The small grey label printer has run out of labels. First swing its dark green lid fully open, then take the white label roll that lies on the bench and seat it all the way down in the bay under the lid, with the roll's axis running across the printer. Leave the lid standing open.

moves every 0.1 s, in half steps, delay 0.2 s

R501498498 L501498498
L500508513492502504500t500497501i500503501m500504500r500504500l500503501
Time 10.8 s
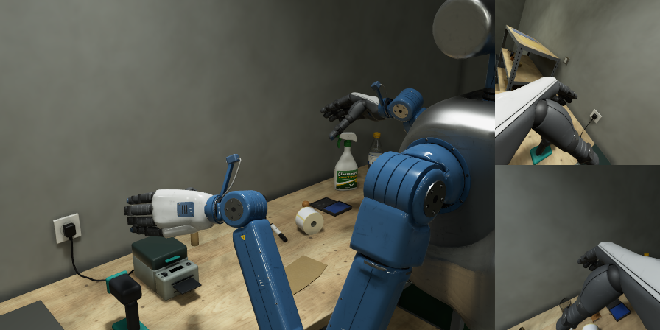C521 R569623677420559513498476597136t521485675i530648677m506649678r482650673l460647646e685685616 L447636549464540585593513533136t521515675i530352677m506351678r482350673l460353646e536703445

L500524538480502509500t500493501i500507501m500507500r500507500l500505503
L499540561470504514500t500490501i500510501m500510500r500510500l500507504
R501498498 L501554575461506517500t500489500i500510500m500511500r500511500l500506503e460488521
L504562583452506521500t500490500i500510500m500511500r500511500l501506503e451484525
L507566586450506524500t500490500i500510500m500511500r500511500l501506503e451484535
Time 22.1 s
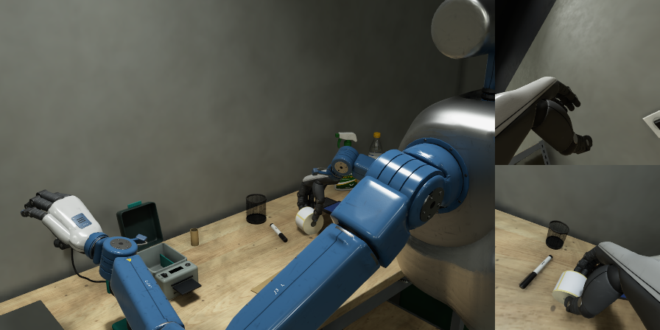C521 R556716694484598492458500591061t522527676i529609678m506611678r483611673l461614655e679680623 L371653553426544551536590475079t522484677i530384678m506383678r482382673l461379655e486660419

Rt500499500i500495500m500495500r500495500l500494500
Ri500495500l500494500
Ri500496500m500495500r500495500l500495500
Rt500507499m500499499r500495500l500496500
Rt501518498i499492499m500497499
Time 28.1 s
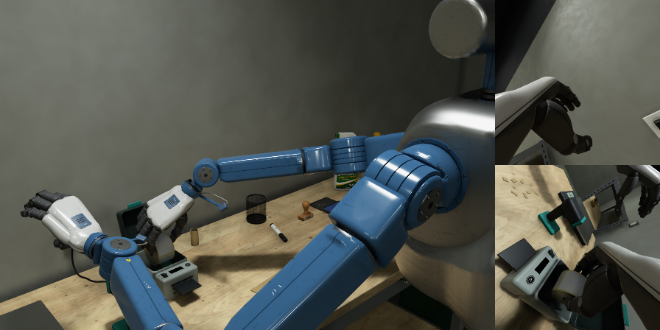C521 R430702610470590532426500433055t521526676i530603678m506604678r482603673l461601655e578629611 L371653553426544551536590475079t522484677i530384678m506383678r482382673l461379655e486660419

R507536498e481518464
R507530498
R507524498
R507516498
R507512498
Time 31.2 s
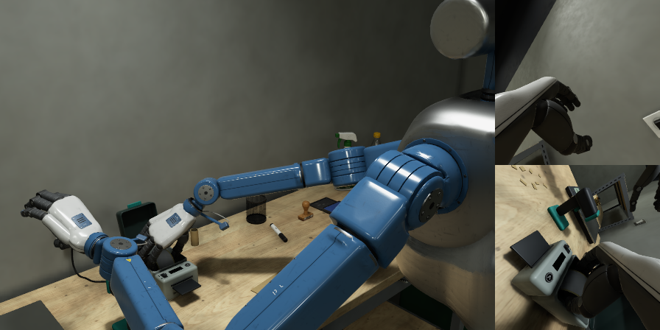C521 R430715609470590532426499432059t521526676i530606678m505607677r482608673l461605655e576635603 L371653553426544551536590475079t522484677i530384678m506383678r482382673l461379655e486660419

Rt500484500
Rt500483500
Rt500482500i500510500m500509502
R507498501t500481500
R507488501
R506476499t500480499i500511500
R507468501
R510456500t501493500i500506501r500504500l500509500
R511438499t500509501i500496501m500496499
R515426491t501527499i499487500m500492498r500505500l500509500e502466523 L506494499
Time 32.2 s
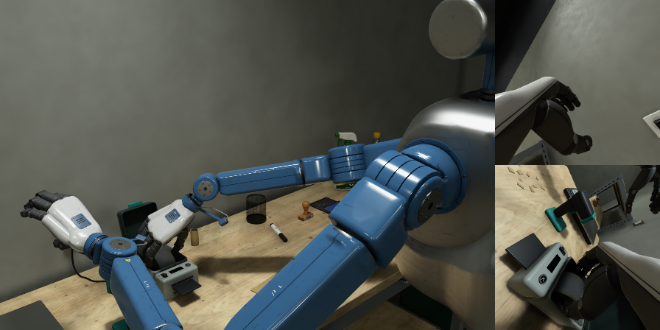C521 R430709609470590532426499432083t521511676i530616678m505616679r482608673l461607655e577633607 L371653553426544551536590475079t522484677i530384678m506383678r482382673l461379655e486660419

R521420481t502538495i499482498m500489497e506462531
R527418470t500496500i500504500m500502500r500503500l500503500e513464534
R536422462t499482502m500506501l500502500e518470535
R538430459t499482503i501507501m500502501r500496500l500496500e514470530 L503496500
R537438461t500493500i500502500m500501500r500499500l500499500
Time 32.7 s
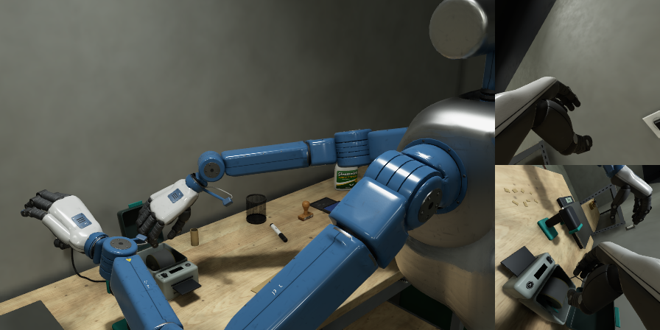C521 R434692605470590533426500433052t522534675i529606678m505610677r482614673l461617655e582626617 L371653553426544551536590475079t522484677i530384678m506383678r482382673l461379655e486660418

R533448465t500498500i500501500r501500500l501500500
R528458471t500494500i500506500m500506500r500506500l501505500
R519472480r500505500l500505500
R510486490
hold
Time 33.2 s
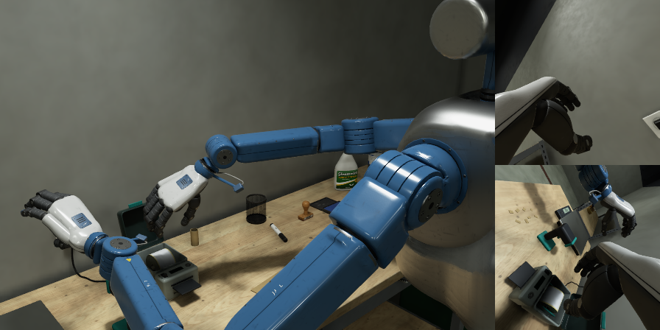C521 R442678596470590532426499433075t521518677i530615678m505615678r482615673l461618655e588619626 L371653553426544551536590475079t522484677i530384678m506383678r482382673l461379655e486660419

hold
L504496498
R504496498
hold
hold
hold
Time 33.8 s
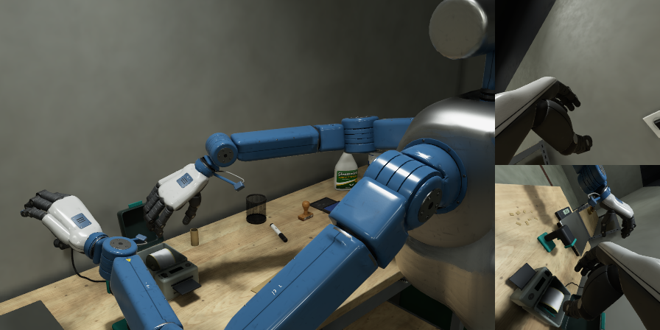C521 R443678595470590532426500433079t521516677i530616678m505617678r482617673l461620655e588618627 L371653553426544551536590475079t522484677i530384678m506383678r482382673l461379655e486660419

hold
hold
hold
hold
hold
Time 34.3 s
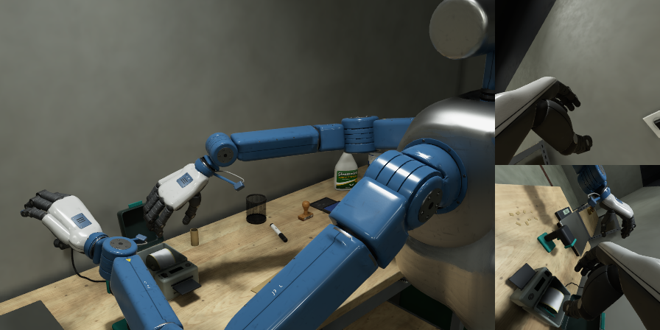C521 R443678595470590532426500433079t521516677i530616678m505617678r482617673l461620655e588618627 L371653553426544551536590475079t522484677i530384678m506383678r482382673l461379655e486660419

hold
hold
hold
hold
hold
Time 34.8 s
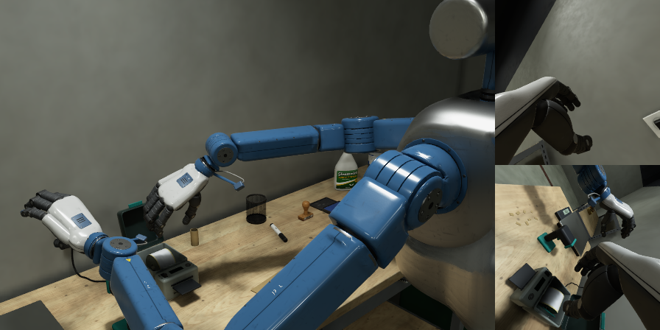C521 R443678595470590532426500433079t521516677i530616678m505617678r482617673l461620655e588618627 L371653553426544551536590475079t522484677i530384678m506383678r482382673l461379655e486660419

done
